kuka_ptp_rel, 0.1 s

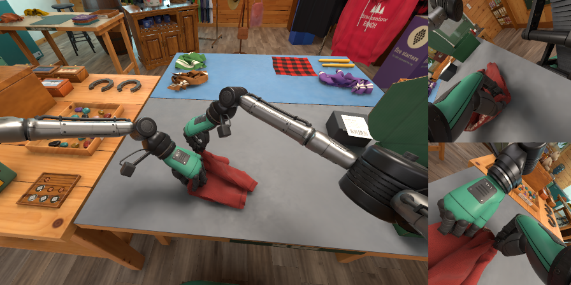R joints 70 10 -70 68 84 -64 -42, 516 103 60, 0 0 -100, 0 100 0, 0, tips 14 38 125, 18 51 126, 4 46 125, -13 47 122, -28 49 109. L joints 95 52 -116 103 129 -45 -79, 402 106 20, -1 -8 -100, 23 97 -8, 6, tips 14 -34 125, 21 -54 126, 4 -56 124, -13 -51 122, -28 -52 110. Torso joints 252. Base. Head 6 40. Camera 133 8 505, 68 7 -73, 10 -100 -1

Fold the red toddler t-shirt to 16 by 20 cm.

R: PTP_REL {A1 0.00, A2 0.01, A3 -0.01, A4 0.05, A5 -0.02, A6 0.00, A7 0.04}
L: GRIP(0.0)
